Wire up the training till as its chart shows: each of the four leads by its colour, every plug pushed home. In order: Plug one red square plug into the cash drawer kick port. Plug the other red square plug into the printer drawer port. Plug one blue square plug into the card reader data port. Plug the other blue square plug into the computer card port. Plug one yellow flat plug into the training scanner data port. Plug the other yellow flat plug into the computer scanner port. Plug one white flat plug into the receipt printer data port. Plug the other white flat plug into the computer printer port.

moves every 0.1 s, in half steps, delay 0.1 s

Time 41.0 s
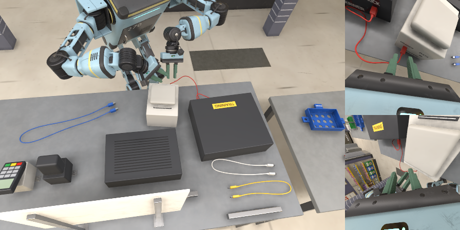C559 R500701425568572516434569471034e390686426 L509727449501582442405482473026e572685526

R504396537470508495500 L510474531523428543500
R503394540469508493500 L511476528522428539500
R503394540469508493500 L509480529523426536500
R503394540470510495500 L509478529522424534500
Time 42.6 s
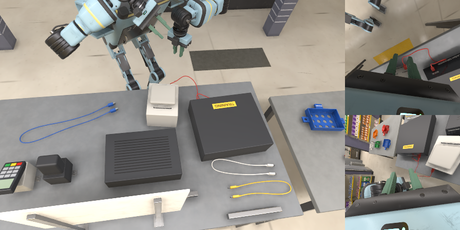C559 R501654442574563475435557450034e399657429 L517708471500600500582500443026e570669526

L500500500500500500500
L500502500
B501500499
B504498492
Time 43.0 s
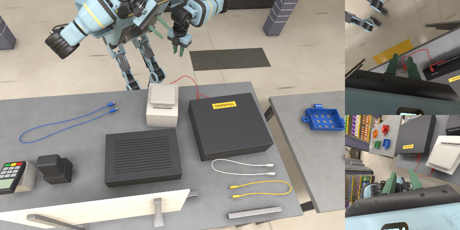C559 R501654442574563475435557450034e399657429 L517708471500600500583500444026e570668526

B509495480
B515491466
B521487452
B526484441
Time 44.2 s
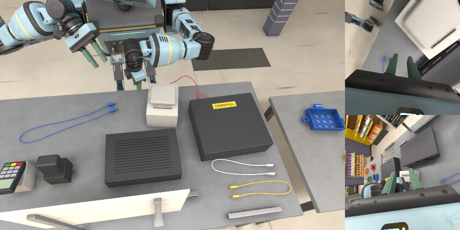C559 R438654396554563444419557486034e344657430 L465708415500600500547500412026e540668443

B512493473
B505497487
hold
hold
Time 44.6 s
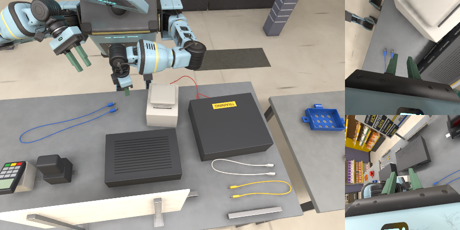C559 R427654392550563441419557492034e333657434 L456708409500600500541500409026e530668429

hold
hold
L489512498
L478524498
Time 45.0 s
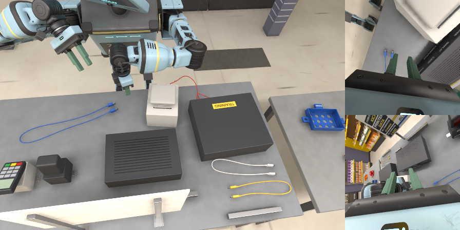C559 R428654393550563440419557491034e334657434 L456708410500600500541500409026e530668429

L455546496
L437564492
L425578491500498500500
L424584491
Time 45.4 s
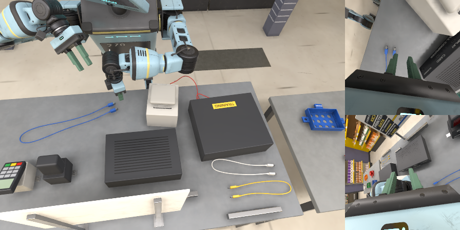C559 R428654393550563440418557491034e334657434 L446719408500600500541500409026e523672426

L433584494e440538494
L448580494e452534497
L473562496
L491542499
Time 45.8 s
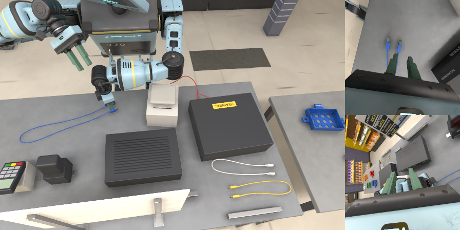C559 R428654393550563440418557491034e334657434 L433736407500600501542500409026e509681425

L499520498
L500506500
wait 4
L501500502
L501500504
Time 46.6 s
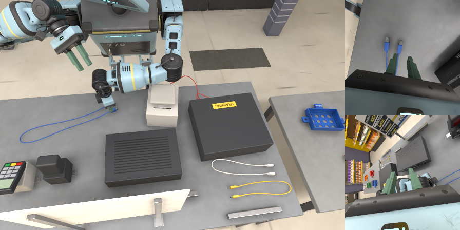C559 R428654393550563440418557491034e334657434 L432740407500600500542500409026e508684425

hold
hold
hold
L504506505
L510516513500498500500
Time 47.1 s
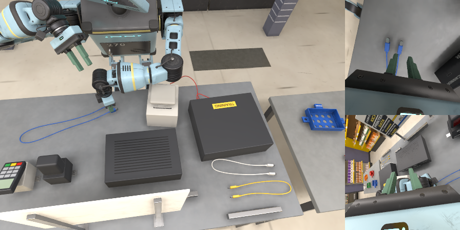C559 R428654393550563440418557491034e334657434 L432740408500600500542500409026e508684425

L516528519
L518536523500498500500
L514536518
L506532510
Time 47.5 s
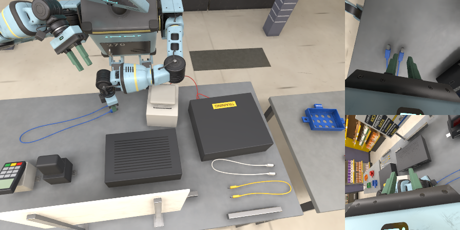C559 R428654393550563440419557491034e334657434 L435745411500600500543500410026e512687425

L503526503
L500522500
L500512500
L500504500
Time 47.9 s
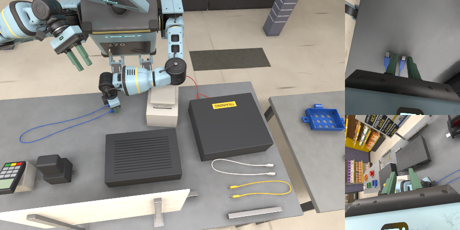C559 R428654393550563440419557491034e334657434 L436751412500600500544500410026e513691425

hold
L500500500500498500474
hold
hold
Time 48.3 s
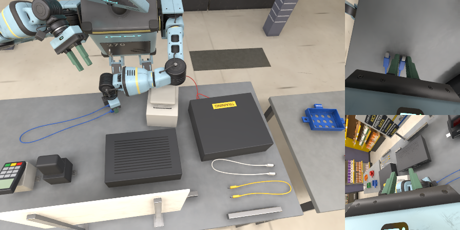C559 R428654393550563440418557491034e334657434 L436752412500600500544500410013e513691425

hold
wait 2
L500486500
L499468498500502500500
L502450493499508503500e510468498
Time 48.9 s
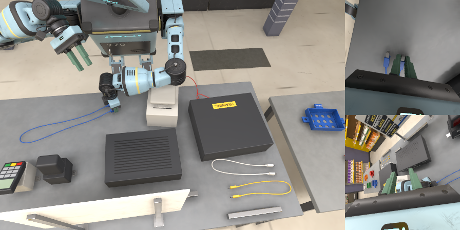C559 R428654393550563440418557491034e334657434 L436751413500600500544500410012e513690425

L504440488498516507500e519466499
L509436475498532516500e535474501
R502502499 L513438463494550524500
R505514496 L516444453488560530500
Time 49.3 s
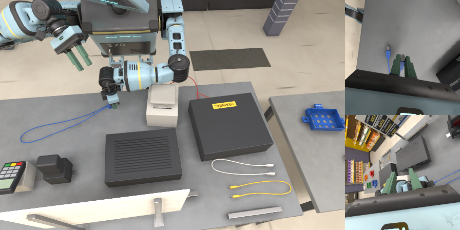C559 R428654393550563440419557491034e334657434 L437739410494600499532501405012e517684425

R508530493 L518452452484562530500
R514556486 L518456452481562529500
R521582481 L517456450477562528500
R525600475500498500500 L517456450473560530500
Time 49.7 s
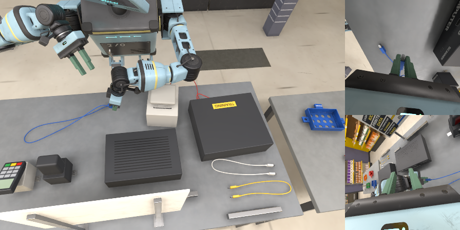C559 R430660391550563440418557491034e334660433 L441727400471596497487493401012e529685427

R528606474e502546484 L517456450470558529500e542512514
R528606474e505542485 L518456452466556528500
R530598473501500497500 L518454452463556527500
R533586468 L518454452459554527500
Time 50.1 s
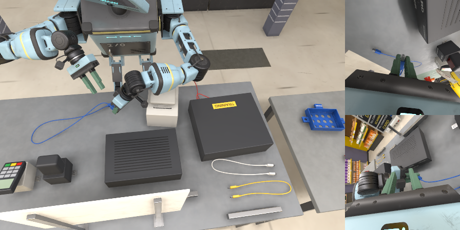C559 R435683386550563441418557491034e335670429 L444718389449586494452466420012e538688430

R534574465500498500500 L517454450456550526500
R527550470 L517456450454548526500
R518528480500500500500 L514458454452546525500
R509512490 L504466455451538523500
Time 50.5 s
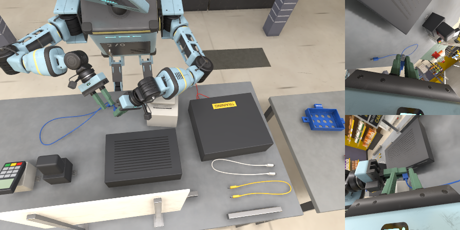C559 R442699379551563441418557490034e340679424 L448708378430571492438434457012e542693432

R503504497 L493476460459532520500
L482496475475518512500
L477510490
L484512498498500501500
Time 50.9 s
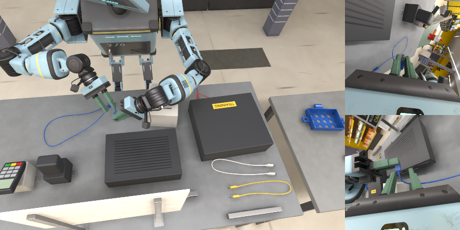C559 R443701377551563441419557491034e341680424 L447703370419558491443418492012e539698431

hold
hold
hold
hold
R504506494
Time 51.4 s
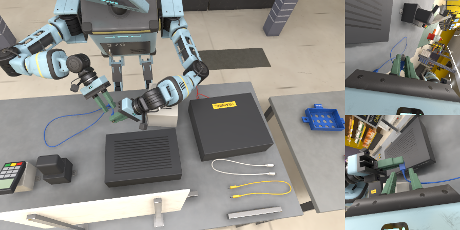C559 R443700377551563441419557491034e341680424 L445704370419557491443418493012e537699431

R509512486500498500500
R514518480
R515522479
R515520483e516504492
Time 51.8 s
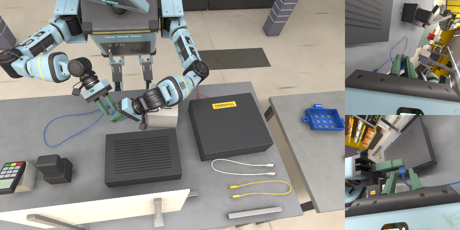C559 R445703374551563442419557490034e342681423 L445704370419557491443418493012e537699431

R512514487
hold
hold
R500500500
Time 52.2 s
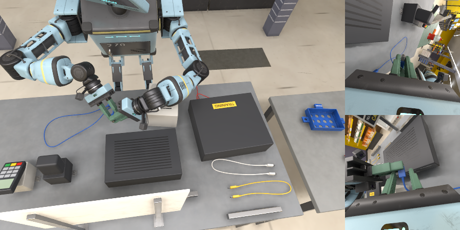C559 R447706372551563442419557490034e345682421 L445704370419557491443418493012e537699431

R500500500500500500466
hold
hold
hold
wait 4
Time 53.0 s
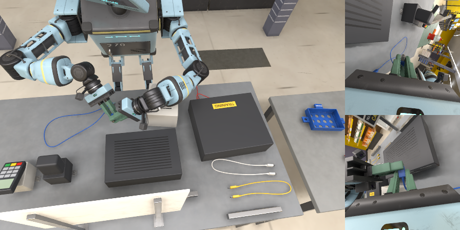C559 R447706372551563442419557490016e345682421 L445704370419557491443418493012e537699431

hold
hold
L500500500500500500516
hold
hold
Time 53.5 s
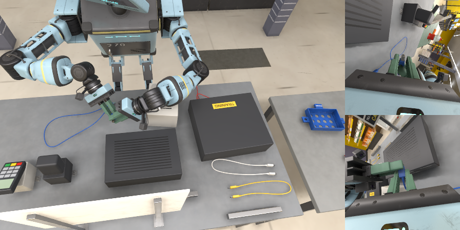C559 R447706372551563442419557490016e345682421 L445704370419557491443418493027e537699431

hold
L507496502
L520486501
R493504498 L530480505506496498500e524480506
R481510495 L534482517516488492500
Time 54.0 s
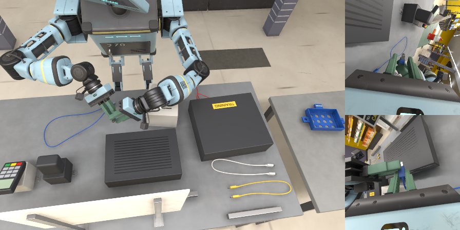C559 R447706372551563442419557490016e345682421 L447703370419557491443418493028e539698431

R462512480 L521496531530478484497
R439506459 L497518546545464478500
R425498439 L474538555552454473500
R422492432e463494525 L465544559551450471500
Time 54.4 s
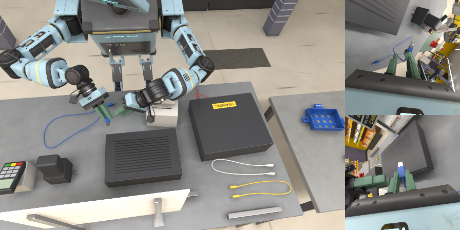C559 R439708367551563442418557490016e339684425 L451702376427568491438429467025e543692432

R434490440e473492519 L463546560549446470500
R454490458498500501500e482494514 L463546560544442470500
R473496476 L465544559540440471500
L465544559538438470500e448468484
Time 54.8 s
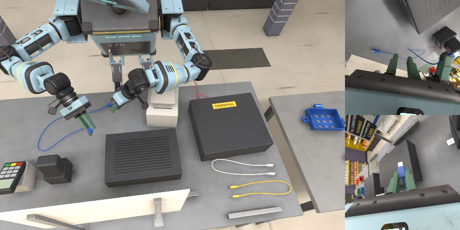C559 R425706355552563442419557489016e333683429 L443712389447585493449462423025e538686430

L465544559533436470500e442468484
L463542560529434469500e434472485
L463544560524432469500
L465542559519432467500
